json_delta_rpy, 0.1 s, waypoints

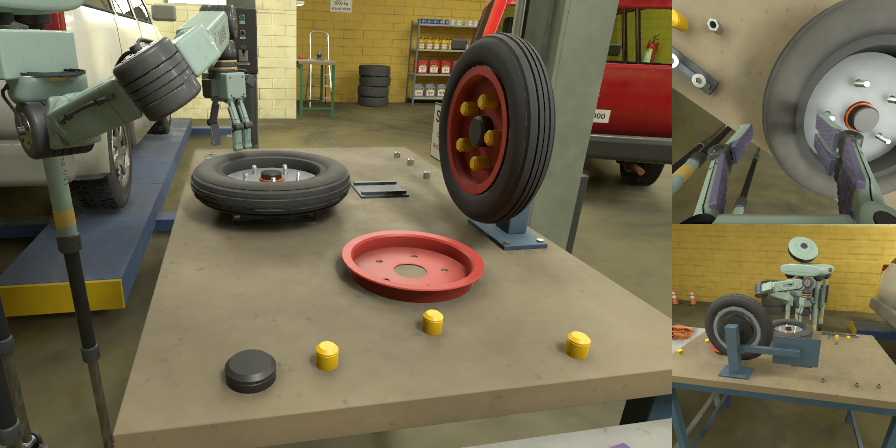R 505 183 131, 4 -1 -100, 86 -50 4, 77. Base. Camera 885 -872 357, -12 93 -35, 99 14 3

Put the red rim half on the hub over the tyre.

{"arm": {"position": {"x": 2.6, "y": -3.4, "z": 12.0}, "grip": 0.31}, "base": {"forward": 0.4, "left": -0.1, "turn_left": 0.0}}
